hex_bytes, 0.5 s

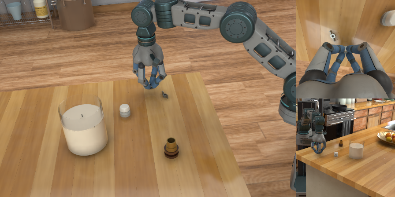R -36 676 1040, 0 100 0, -88 0 47, 12, tips 0 -16 157, 16 0 156, 0 15 157, -16 0 157. Camera 720, -4 58 81, 100 6 0

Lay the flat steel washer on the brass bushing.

BD44FC5D57EB800684FFF800800800800800800800800800800800800
